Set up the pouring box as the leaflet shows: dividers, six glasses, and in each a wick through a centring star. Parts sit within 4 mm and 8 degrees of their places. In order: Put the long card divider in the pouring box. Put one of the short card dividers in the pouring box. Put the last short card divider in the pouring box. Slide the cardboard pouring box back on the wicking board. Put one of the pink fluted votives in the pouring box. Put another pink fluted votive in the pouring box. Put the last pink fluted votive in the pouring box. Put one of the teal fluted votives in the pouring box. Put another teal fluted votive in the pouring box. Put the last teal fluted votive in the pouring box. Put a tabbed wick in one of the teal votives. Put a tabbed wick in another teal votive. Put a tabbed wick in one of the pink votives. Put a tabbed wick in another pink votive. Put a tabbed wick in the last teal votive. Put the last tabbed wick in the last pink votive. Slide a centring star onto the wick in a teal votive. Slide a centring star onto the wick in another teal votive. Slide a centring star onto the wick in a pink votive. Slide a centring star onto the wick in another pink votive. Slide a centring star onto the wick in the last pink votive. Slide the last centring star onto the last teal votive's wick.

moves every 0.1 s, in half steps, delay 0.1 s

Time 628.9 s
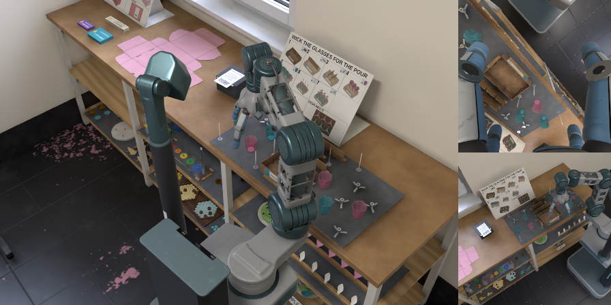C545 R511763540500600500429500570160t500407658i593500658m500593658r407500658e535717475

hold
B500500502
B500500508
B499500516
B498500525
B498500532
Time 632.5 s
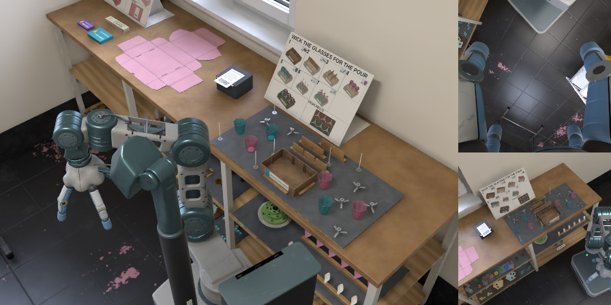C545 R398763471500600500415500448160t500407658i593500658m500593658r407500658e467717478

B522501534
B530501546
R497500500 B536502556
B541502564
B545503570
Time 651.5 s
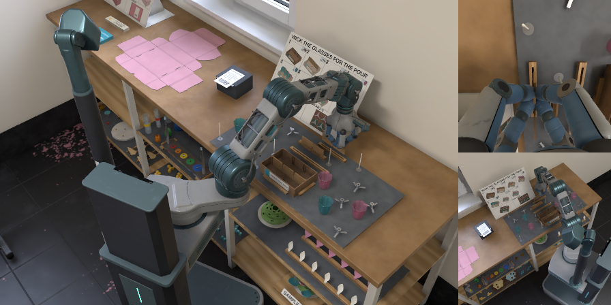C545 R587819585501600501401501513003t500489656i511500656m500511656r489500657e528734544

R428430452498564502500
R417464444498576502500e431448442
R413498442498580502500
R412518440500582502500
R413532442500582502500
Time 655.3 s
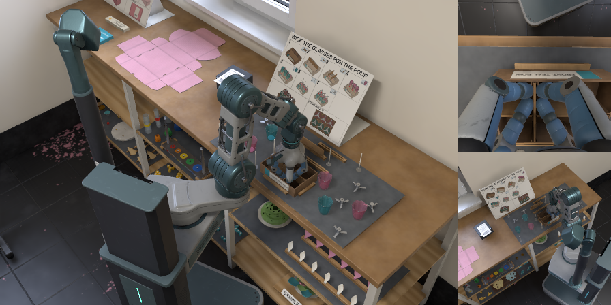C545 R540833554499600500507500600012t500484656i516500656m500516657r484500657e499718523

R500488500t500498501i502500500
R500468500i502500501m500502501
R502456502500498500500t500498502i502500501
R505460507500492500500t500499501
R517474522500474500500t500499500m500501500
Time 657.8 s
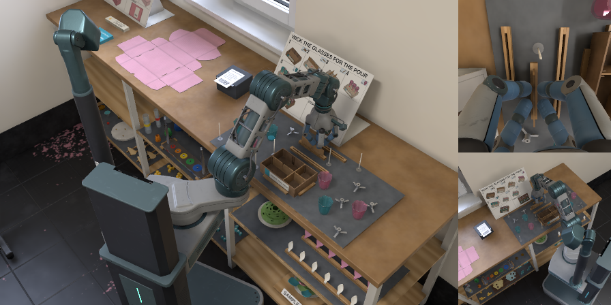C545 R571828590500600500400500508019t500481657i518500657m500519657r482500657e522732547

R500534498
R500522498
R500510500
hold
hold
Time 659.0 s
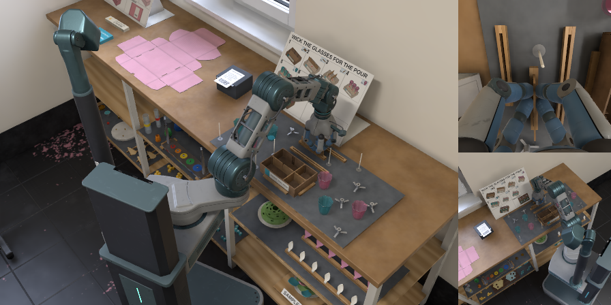C545 R571833590500600500400500508008t500486658i513500658m500513658r486500658e523733548

Rt500510494i484500490m500484490r516500491
Rt500516489i474500482m500474482r525500483
R500496500t500517489i473500481m500473481r527500482
R500478500
R498458498t500515491r525500483
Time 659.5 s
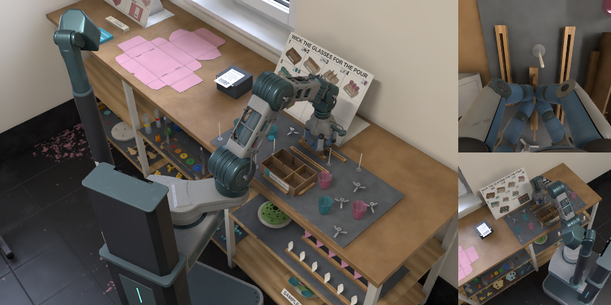C545 R571832590500600500400500508003t500489655i511500656m500511656r488500656e523733547

R491440493500510500500
R480436487500524500500
R460458476500544500500
R444484464498562500500
R435498457498572502500e457470458
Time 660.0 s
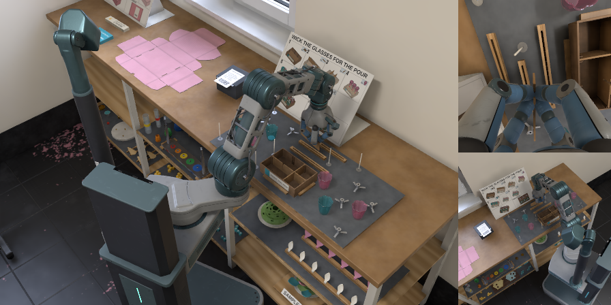C545 R563820585501600500407501537003t500488655i511500656m500511656r488500656e514725540

R433500455500576502500
R432500453500578502500
R431500456498578502500
R431500458498576502500
R433500455500576500500
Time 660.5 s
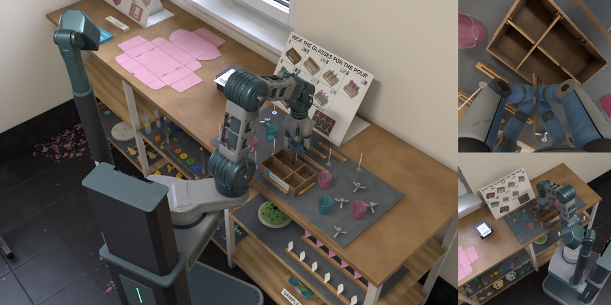C545 R545820574500600500453500588003t500488655i511500656m500511656r488500656e501718529

R433500457500576500500
R438500461500570502500
R453504471498552502500
R471506480498534502500
R486506490498518502500
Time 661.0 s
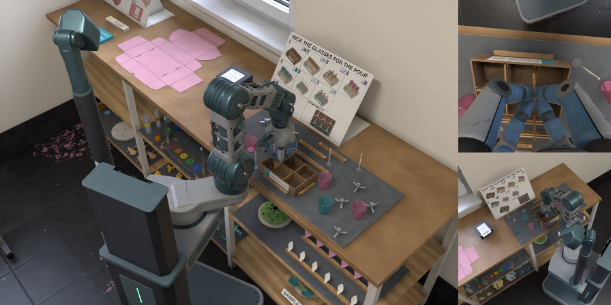C545 R531821565501600500505500600003t500488655i511500656m500511656r488500656e489717520

R495502497
hold
hold
R500502500504498501500
R500506500508500503500
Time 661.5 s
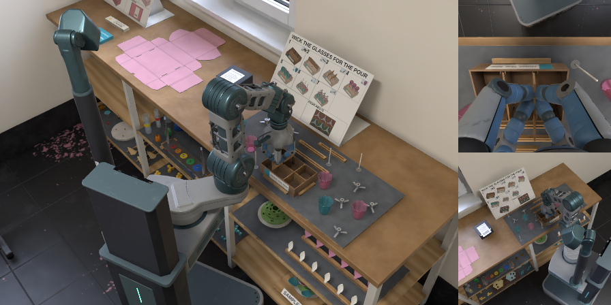C545 R530821564500600501507499600003t500488655i511500656m500511656r488500656e489717520

R500516500
R500526500
R498536502
R500538500e526500512
R500534500e528502510
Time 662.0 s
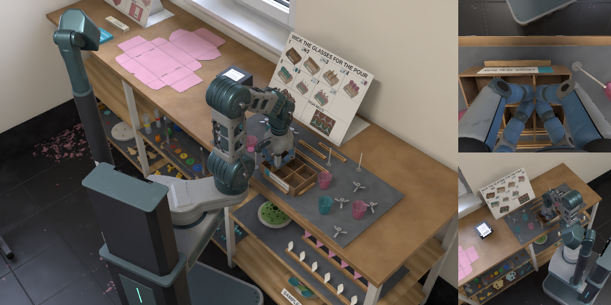C545 R530829565499600503508497600003t500488655i511500656m500511656r488500656e493717522

R500528498e522502509
R500520500e515502506
R500514500e510502502
Re506500499
hold
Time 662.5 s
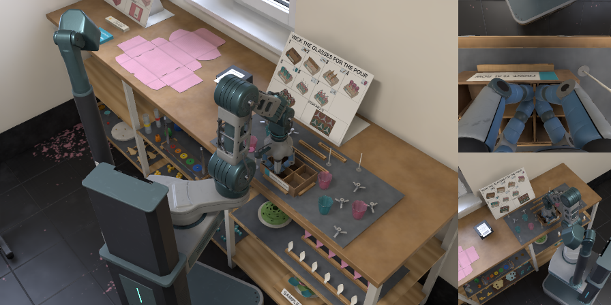C545 R530833565499600503508497600003t500488655i511500656m500511656r489500656e497718524

hold
hold
Rt500507496i486500492m500486492r513500492
Rt500500499i499500500m500499500r501500500
Rt500498500i502500500m500502500r498500500
Rt500497500i503500500m500503500r497500500
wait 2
Rt500499500i501500500m500501500r499500500
hold
R500494500
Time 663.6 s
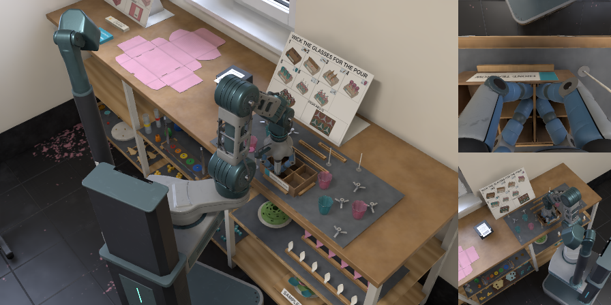C545 R530833564499600503508497600011t500484656i515500657m500515657r485500656e497718524

R500482500
R498464502t500501500e487498470
R497444505i501500500m500501500
R487442520500506500500t500500501i502500500m500502500r499500500
R469458547498512500500i502500500m500502500
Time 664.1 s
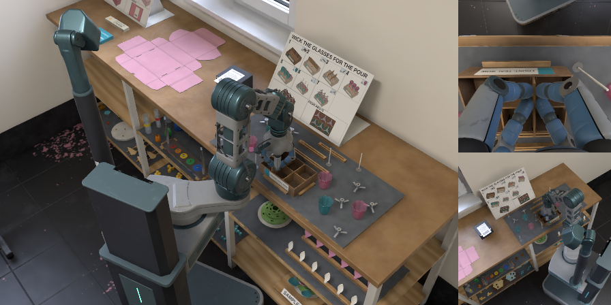C545 R530824565499600504509496600012t500485656i515500657m500516657r484500656e492717517

R449480576498518500500
R435494597498522500500
R427502608498524500500
R427508608496524501500t500503498
R440502586498520500500t500500499
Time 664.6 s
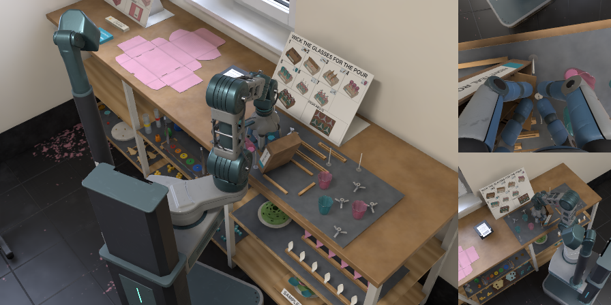C545 R515820587500600501526499596015t500484657i518500657m500518657r483500656e490717533

R458502559500514500500t500498500i501500500m500501500r499500500
R478502531500508500500t500498501r499500501
R494502511502504500500t500498501r498500501
R498500502
hold
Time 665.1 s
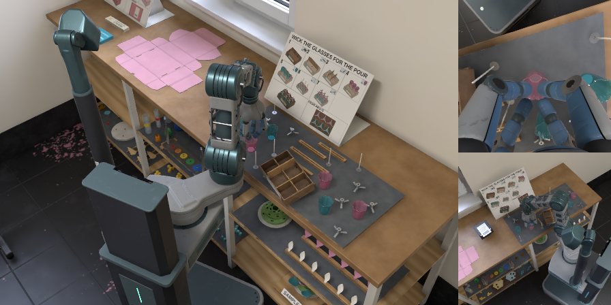C545 R508821598501600500536500593017t500482657i519500657m500519657r482500657e489718540

R500500500
hold
hold
R500500500
hold
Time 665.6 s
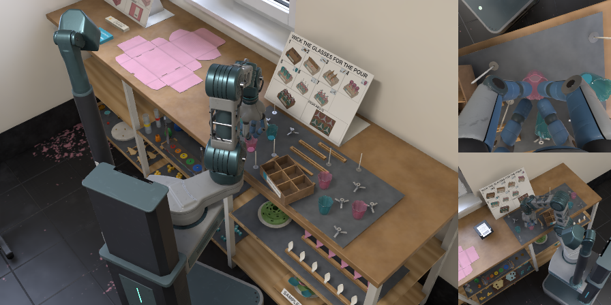C545 R508821598500600500536499593018t500482657i519500657m500519657r481500657e489718540

Rt500496500i503500500m500503500r497500500
R498502500t500485500i515500500m500515500r485500500
R498506502t500481500i519500500m500519500r481500500
R498516502r485500500
R500524500i508500500
R500530500
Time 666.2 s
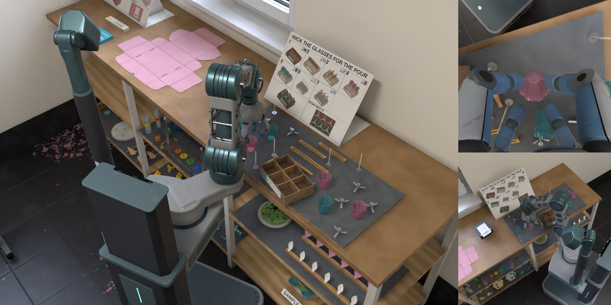C545 R507823598500600500536500593054t500463657i536500657m500536657r464500657e489718542

R500530500
R500524500
R500514500
R500506500
hold
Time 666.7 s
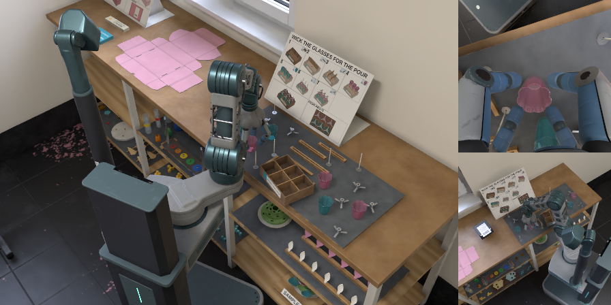C545 R507829599500600500536500593057t500462657i538500657m500538657r462500657e490718545

hold
Rt500501500i498500500m500498500r502500500
Rt500504500i496500500m500496500r505500500
Ri496500500m500496500
Rt500504500i496500500m500496500r505500500
Rt500504500i496500500m500496500r505500500
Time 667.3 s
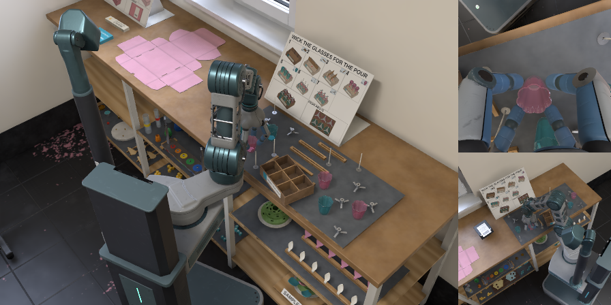C545 R507829599500600500536500593049t500466657i534500657m500534657r467500657e490718545

Ri496500500m500496500r505500500
Rt500504500i496500500m500496500r501500500
Rt500499500i499500499m500499499r502500499
Rt500502499i494500498m500494498r507500497
Rt500506498i490500496m500490496r512500496
Rt500508497i488500495m500488495r513500495
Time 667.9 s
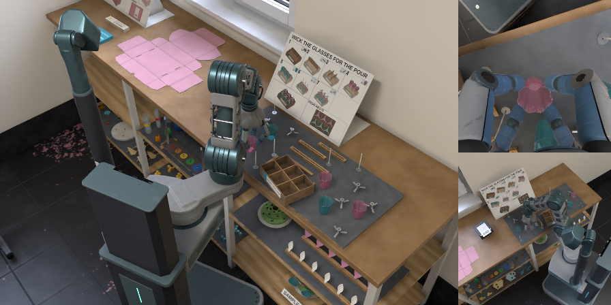C545 R507829599500600500536499593044t500468657i532500657m500531657r469500657e490718545

R502488498m500489496
R506470497t500506498
R517442489500496500500i489500496
R530418481498492502500
R548408469498486502500
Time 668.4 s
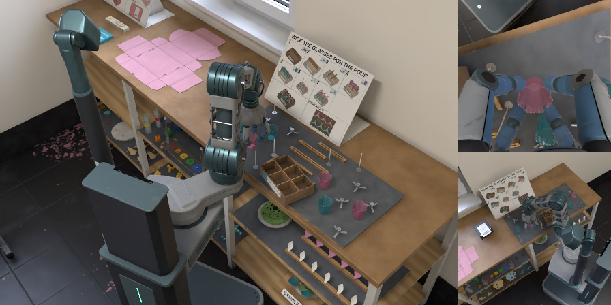C545 R510821597500600500534500594042t500469657i531500657m500530657r470500657e489717537

R565412458500482500500
R576436450500478500500
R579466448498478500500
R576508450498480500500
R566540456500482500500
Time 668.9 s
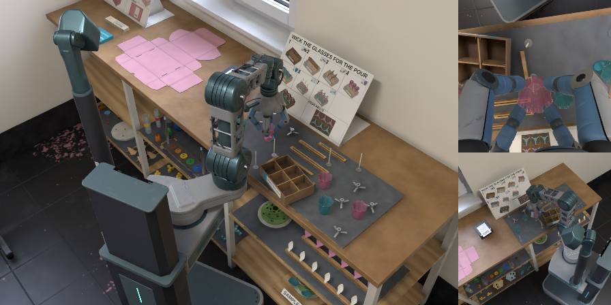C545 R527805585499600500517500599042t500469657i531500657m500530657r470500657e492717527

R548552467500486498500
R531548479500490498500
R515530492
R505512495
hold
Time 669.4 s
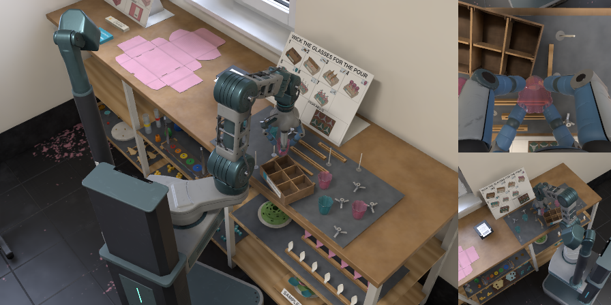C545 R537815579499600500508500600042t500469657i531500657m500530657r470500657e497718528

R498500500
hold
R500502502
R500510502500502500500
R500522500
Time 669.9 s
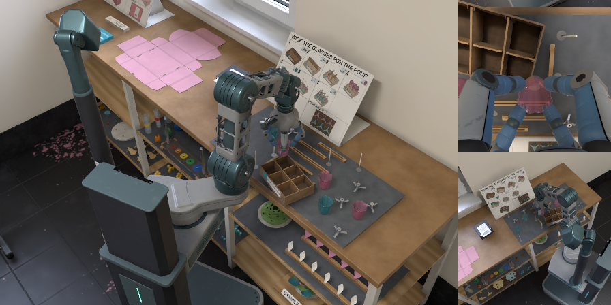C545 R537816579500600500508500600042t500469657i531500657m500530657r470500657e497718529

R500538500500502500500
R500546500
R500548498
R500540498
R500530498
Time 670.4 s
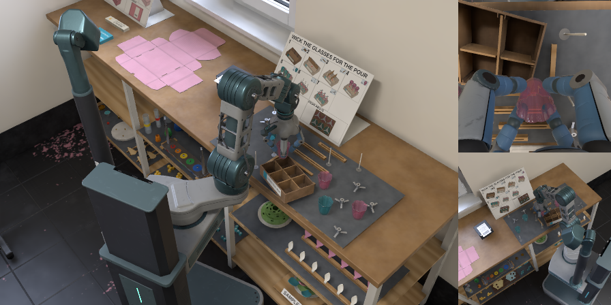C545 R537825579500600500509500600036t500472656i528500656m500527656r474500655e500719533

R500520498m500494498r507500498
R500510498
Ri493499498r505499499
Ri493499498r505499498
Ri494499498m500496499r505499498
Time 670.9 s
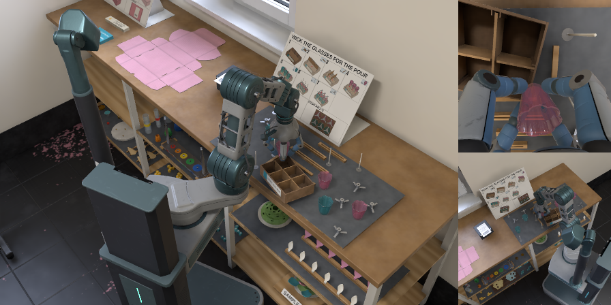C545 R537828579500600500509500600033t500473655i527500655m500525655r476500655e501719534

Ri494499498r505499498
R500500498i494499498r505499498
R500496498i493499498r505499498
R500482498t500503499i493499498r505499498
R500462500i493499498r505499498
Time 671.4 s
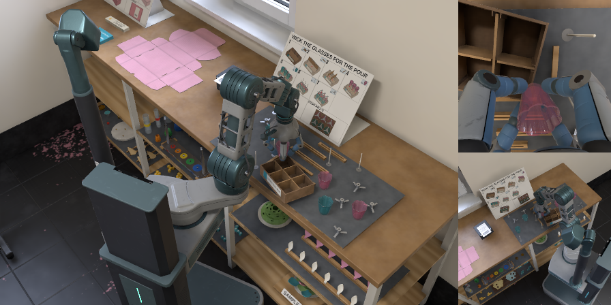C545 R537827579500600500509500600033t500473655i527500656m500525655r475500655e500719533

R496446501i493499497r505499498e488494471
R490442503500504500500i493499497r505499498
R475458510500510500500i493499497r505499498
R454480519500514500500i493498498r505498499
R431496528498520502500i493498498r505498499
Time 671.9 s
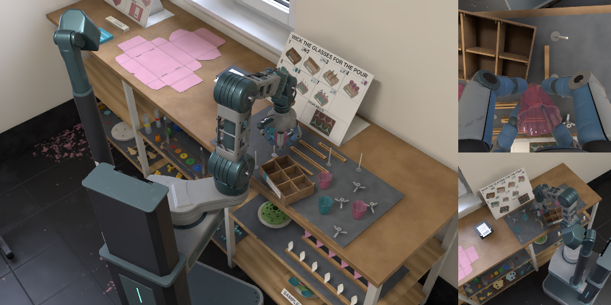C545 R531816581500600501515499599033t500473655i527500656m500526656r475500656e495717528

R416500533498526502500i493498498m501495498r505498498
R412510535500528500500i493498497m501495498r505498498
R416522533500528500500i493498497m501495498r505498498
R431546526500522500500i493498497m501495498r505498498
R450572519500516502500i493498497m501496498r505498498
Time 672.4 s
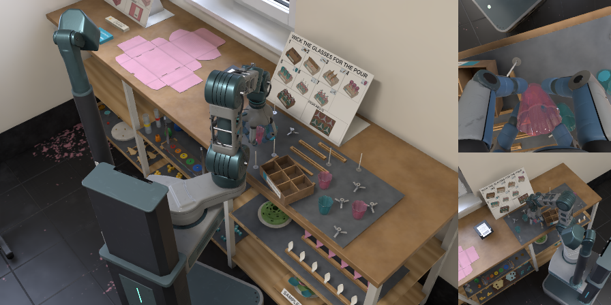C545 R510821590501600500538500593033t500473655i526500656m500525656r475500656e489717532

R471574510500508502500i493498497m501496498r505498498
R488556504i493498497m501496498r505498498
R498532500i493498497m501496498r505498498
Ri493498497m501496498r505498498
Ri493498497m501496498r505498498
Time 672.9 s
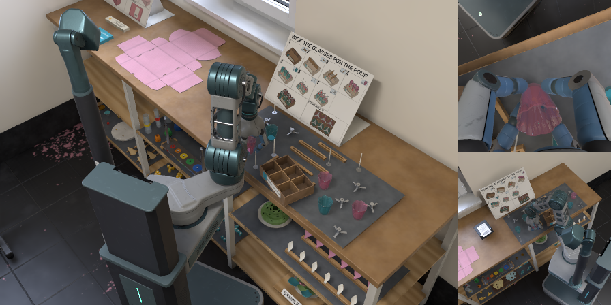C545 R507833591500600500541500591033t500473655i526500656m500526655r475500656e490718542

Ri493498497m501496498r505498498
Ri493498497m501496499r505498498
R500502498502500500500i493498497m501496499r505498498
R499506496508500499500t500504498i493498497m501496499r505498498
R497512496512500496500i493498497m501496498r505498498
R498518498i493498497m501496498r505498498e509502495
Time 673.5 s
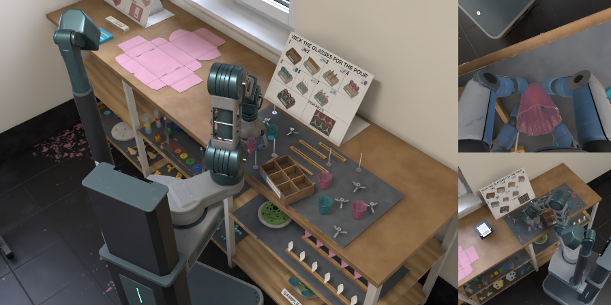C545 R507834591501600503541497591033t500473655i526500656m500526655r475500656e490718540

R500522500504500499500i493498497m501496498r505498498e515504506
R502520500i493498498m501496499r505498498e511504508
R500512500i493498498m501496499r505498498e507504505
Ri493498498m501496499r505497498e504502501
Ri493497497m501496498r505497498
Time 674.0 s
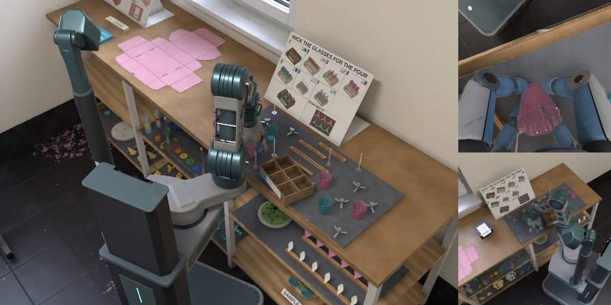C545 R506839591501600506541494591033t500473655i527500656m500526656r475500656e493719541

R500500500i492497497m501496498r505497498
Ri492497497m501496498r505497498
Rt500503499i493498497m501496499r504498498
Rt500501500i497499499m501498500r502499500
Rt500499500i501500500m500501500r499500500
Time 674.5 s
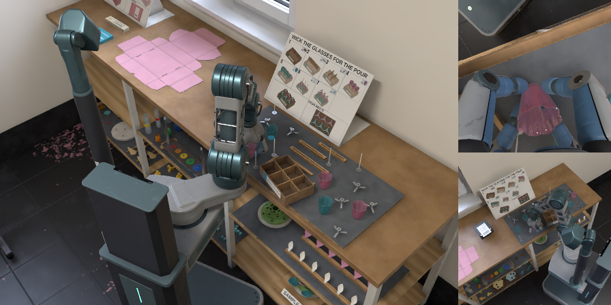C545 R506839591501600506541494591034t500473655i527500656m500526656r475500656e493719541

Rt500498500i503500500m500503500r498500500
Rt500496500i504500500m500505500r496500500
Rt500486501i514500501m500514501r484500501
Rt500486501m500514501
Rt500491501i510500501r488500501
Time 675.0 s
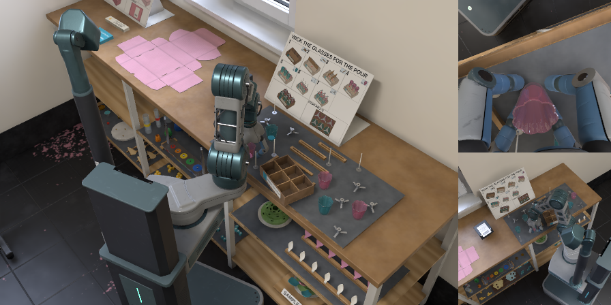C545 R506839591501600506541494591058t500460656i538500657m500538657r462500657e493719541

Rt500497501i505500501m500505501
Rt500499501r497500500
Rm500502500
R500496500i501500500m500501500
R500490500
R500480500
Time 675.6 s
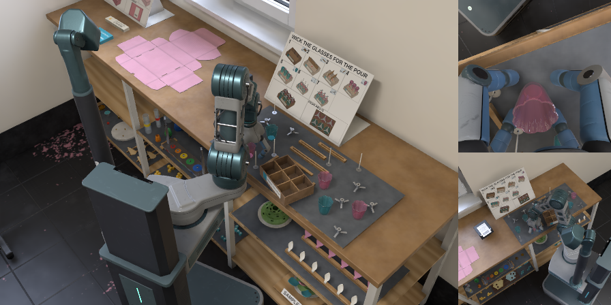C545 R506838591501600506541494591067t500457657i543500658m500543657r457500657e492718540

R500472500e504498471
R500454500e503498455
R502434498e498494444
R509420491500506500500
R519420477498512500500
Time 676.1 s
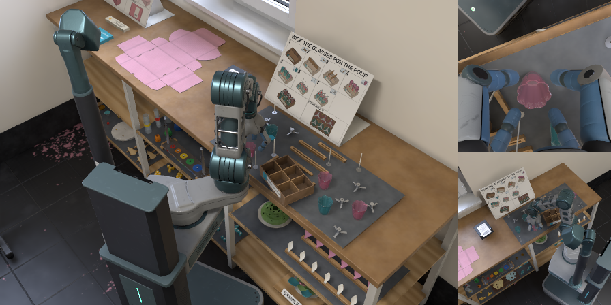C545 R507824590502600507542493590067t500457657i543500658m500543657r457500657e492717528

R541436451496526503500
R564460428497540505500
R580480409495548505500
R586494400494552503500
R585500403494552503500
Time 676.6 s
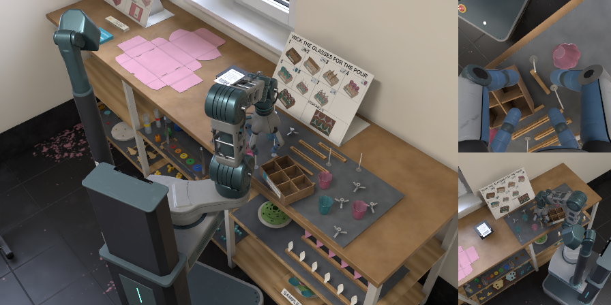C545 R523814571501600503571497570067t500457657i543500658m500543657r457500657e490717513

R581500407494550501500
R564500426496540501500
R543500449496528501500
R522500474498514500500
R509500491498504498500
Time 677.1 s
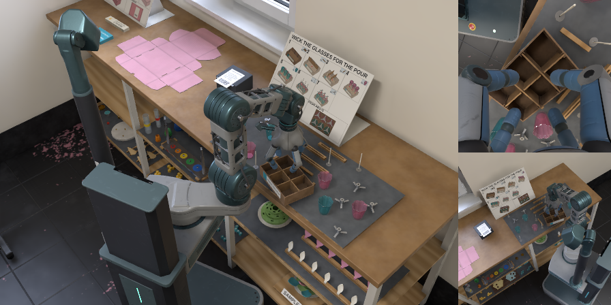C545 R538814554499600501589500545067t500457657i543500658m500543657r456500657e490717509

hold
hold
hold
Rt500498500i502500500m500502500r498500500
Rt500483503i517500503m500517503r484500503
Rt500457499i544500499m500544499r456500499
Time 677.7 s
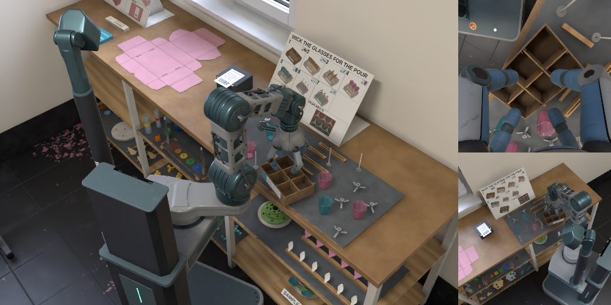C545 R538814553500600500589500545076t500452658i547500658m500547658r453500658e490717509

Rt500438489i560500490m500560490r440500490
Rt500445482i556500482m500556482r444500482
Rt500466484i540500481m500540482r460500482
Rt500484489m500522487r478500487
hold
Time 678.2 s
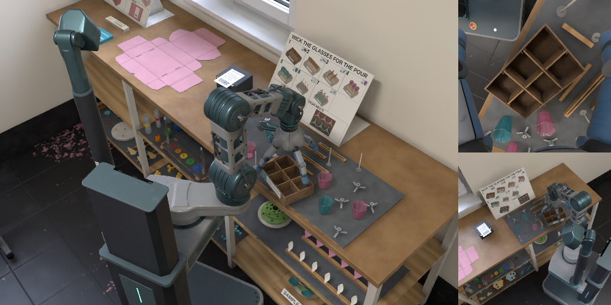C545 R538814553500600500589500545160t500381641i618500642m500618642r382500642e490717509

hold
R500514498r499500499
R499530496
R499548496
R500560498
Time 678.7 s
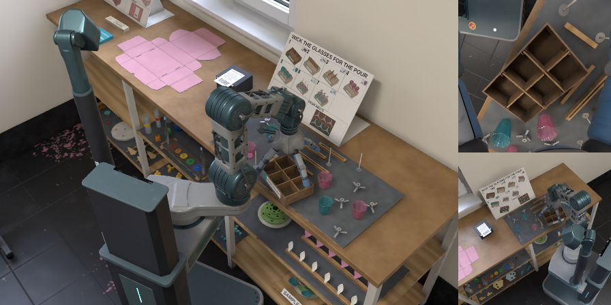C545 R538819553500600500589500545160t500379640i621500640m500621639r379500640e492717511

R500562498
R500556500
R500540500
R500524500
R500510500
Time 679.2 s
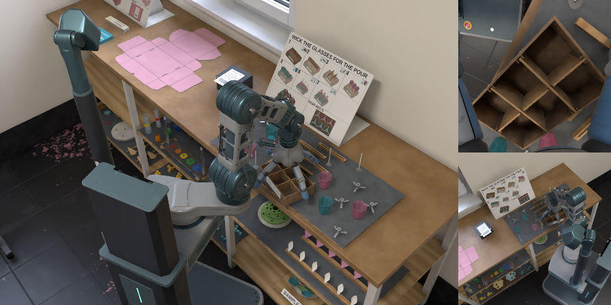C545 R538832553500600500589500545160t500379640i621500640m500621639r379500640e499718517

hold
hold
Rt500506504i495500504m500494504r506500504
hold
Rt500506504i495500503m500494504r506500504
Rt500505503i497500501m500495503r505500503
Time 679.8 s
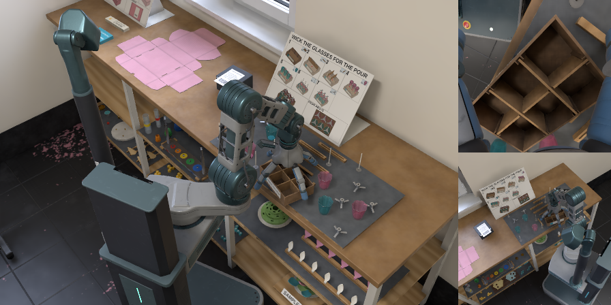C545 R538832553500600500589500545160t500385644i617500643m500616643r384500643e499718517

Rt500504502i497500501m500495502r505500502
Rt500504502i496500502m500496502r504500502
Rt500504503i495500503m500495503r505500503
Rt500504503i495500504m500495504r505500504
Rt500504503i495500504
